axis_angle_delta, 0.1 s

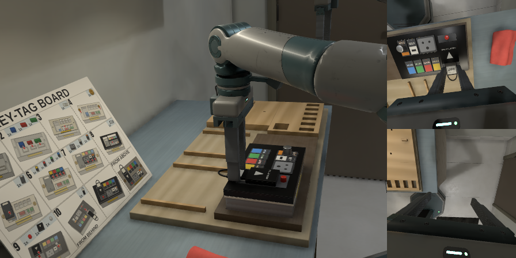R 476 -330 216, 0 0 -100, 0 -100 0, 128. L 488 517 97, 0 0 -100, -12 99 0, 35. Base. Camera 210 1177 469, 46 -81 -36, -88 -46 -7

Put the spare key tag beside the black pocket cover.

right position: 0.0 0.0 0.0
left position: -0.4 0.0 0.0; rotation: -0.41 0.90 0.12 0.2; gripper: 2.1
base: 0.0 0.0 0.0
